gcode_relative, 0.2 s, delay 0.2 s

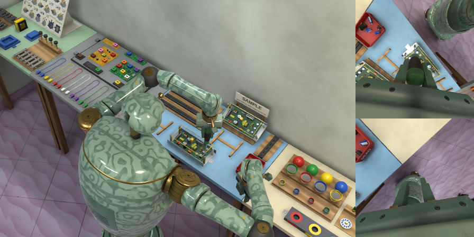R 332 -385 121, 1 0 -100, -47 -88 0, 28. L 433 -106 222, 0 -1 -100, -58 81 -1, 29. Base. Camera -557 -688 1602, 53 40 -75, 63 -78 2

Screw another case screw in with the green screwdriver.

T2 G91 G1 X0.8 Y-0.3 Z-1.2 A0.0 B0.0 C0.0 S19.1
